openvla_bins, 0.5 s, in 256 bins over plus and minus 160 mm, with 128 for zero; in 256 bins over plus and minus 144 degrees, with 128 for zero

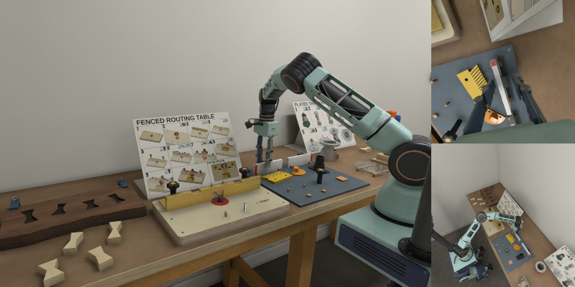R 210 76 1263, -2 96 29, -50 -26 82, 46. Base. Camera 474, 2 -96 -28

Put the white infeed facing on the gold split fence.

128 128 128 128 128 128 10 128 128 128
